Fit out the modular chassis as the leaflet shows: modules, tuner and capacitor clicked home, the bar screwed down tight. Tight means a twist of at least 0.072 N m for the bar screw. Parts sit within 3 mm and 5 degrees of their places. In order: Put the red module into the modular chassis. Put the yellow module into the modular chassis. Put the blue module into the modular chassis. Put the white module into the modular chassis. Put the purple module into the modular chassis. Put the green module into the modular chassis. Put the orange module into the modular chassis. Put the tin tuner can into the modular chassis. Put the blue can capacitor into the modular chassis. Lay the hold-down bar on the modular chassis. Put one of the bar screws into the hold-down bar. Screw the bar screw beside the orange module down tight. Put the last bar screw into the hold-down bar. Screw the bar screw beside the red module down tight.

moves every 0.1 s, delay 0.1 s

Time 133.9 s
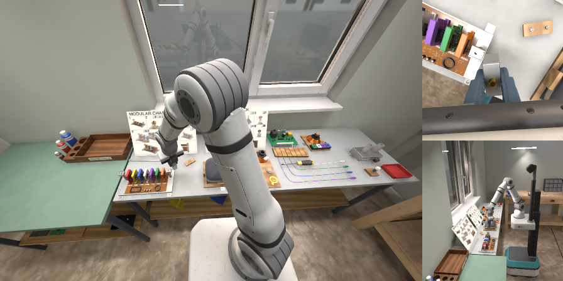C546 R444655356486598514578502563021e498529302

R442489481508471504500
R441493480505471499500
R441497478501471494500
R443502478498472490500
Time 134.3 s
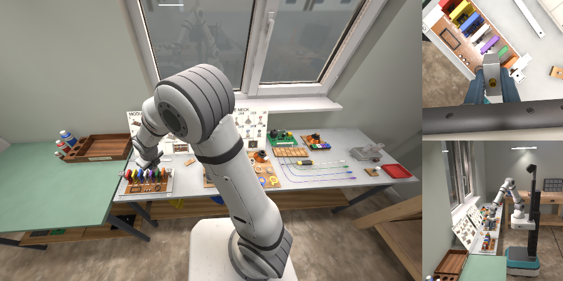C546 R421651348478596516547496588021e489532299

R446509478496473487500
R453523481494475486500
R462538484494477486500
R476551490495482490500
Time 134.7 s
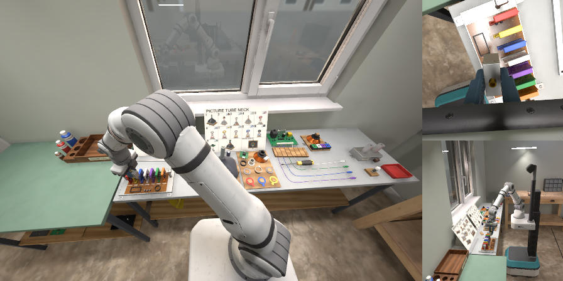C546 R400657339492600503510497599021e470548302

R487555494497486494500
R496547498
R499534500500497500500
R501517500
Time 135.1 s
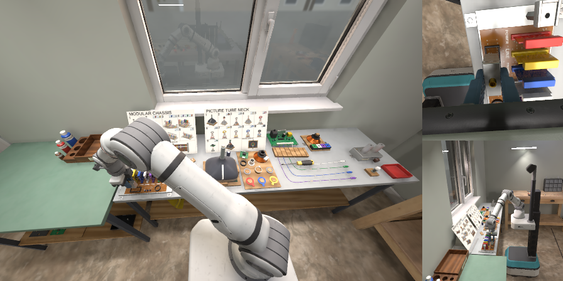C546 R395677337501600499494501600021e460561305

R501506500
hold
hold
R500500500
R501502500
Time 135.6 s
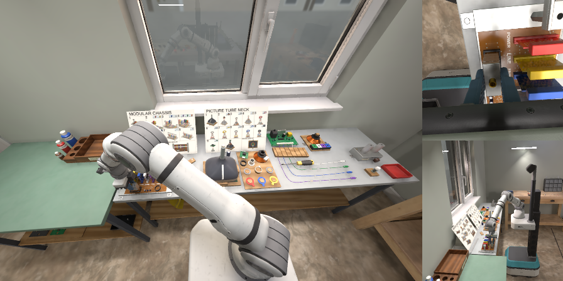C546 R395680337500600499493501600021e459562305

R501503501
R501504501
R500504501
R500504500
